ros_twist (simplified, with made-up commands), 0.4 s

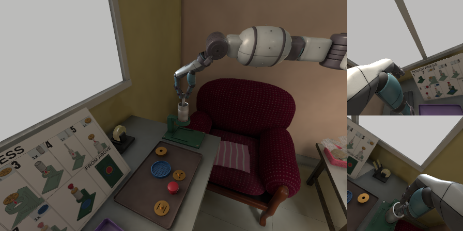R 525 -707 255, 1 0 -100, 95 -30 1, 3, tips 22 46 154, 34 68 155, 9 70 155. L 761 -54 503, 0 0 -100, -100 0 0, 119, tips 22 14 152, 30 -130 154, 6 -130 154. Camera 473 1 584, 12 -84 -53, -99 -14 -1

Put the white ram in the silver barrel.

right_twist: {linear: {x: 0.000, y: 0.000, z: 0.000}, angular: {x: 0.00, y: 0.00, z: 0.00}}
right_gripper: {position: 0.008}
right_thumb: {thumb_x: 0.000, thumb_y: -0.009, thumb_z: 0.000}
right_index: {index_x: 0.001, index_y: 0.013, index_z: 0.001}
right_middle: {middle_x: 0.000, middle_y: 0.011, middle_z: 0.001}
left_twist: {linear: {x: 0.000, y: 0.000, z: 0.000}, angular: {x: 0.00, y: 0.00, z: 0.00}}
left_gripper: {position: 0.119}
left_thumb: {thumb_x: 0.000, thumb_y: 0.000, thumb_z: 0.000}
left_index: {index_x: 0.000, index_y: 0.000, index_z: 0.000}
left_middle: {middle_x: 0.000, middle_y: 0.000, middle_z: 0.000}
